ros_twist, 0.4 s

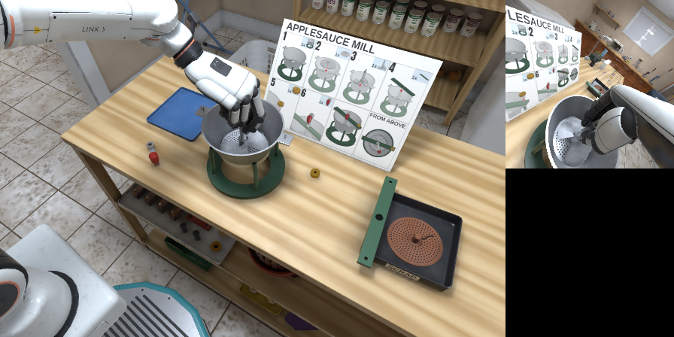R 632 -78 174, 2 -8 -100, 32 -94 8, 9, tips 22 50 177, 33 79 178, 9 82 178, -15 61 79, -31 59 72. Base. Camera 212 -464 729, 46 40 -79, 62 -79 -3

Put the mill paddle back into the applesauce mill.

twist: {linear: {x: 0.001, y: -0.008, z: 0.162}, angular: {x: 0.00, y: 0.00, z: 0.00}}
gripper: {position: 0.045}
thumb: {thumb_x: -0.001, thumb_y: -0.045, thumb_z: 0.001}
index: {index_x: 0.002, index_y: 0.057, index_z: -0.001}
middle: {middle_x: 0.000, middle_y: 0.048, middle_z: -0.001}
ring: {ring_x: 0.001, ring_y: -0.008, ring_z: 0.027}
little: {little_x: 0.001, little_y: -0.006, little_z: 0.023}
cmd_vel: {linear: {x: 0.000, y: 0.000}, angular: {z: 0.000}}
